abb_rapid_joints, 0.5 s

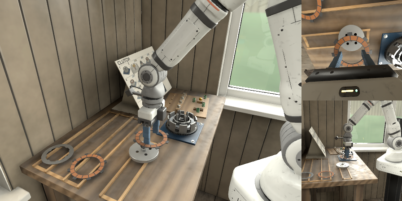R joints 48 17 124 1 39 -3, 341 -309 99, 1 0 -100, -71 -70 -1, 61. Torso joints 504. Base. Camera 540 220 507, -31 -84 -44, -94 34 1
MoveAbsJ [47.9,17.0,123.8,0.7,38.8,-3.0], vmax, fine, tool0;
g_MoveTo 61.0;
Set_torso [503.7];
Set_base [0.0,0.0,0.0];

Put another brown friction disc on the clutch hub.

MoveAbsJ [64.7,13.2,122.4,0.2,44.3,-19.3], vmax, fine, tool0;
g_MoveTo 63.7;
Set_base [-0.1,0.0,0.0];
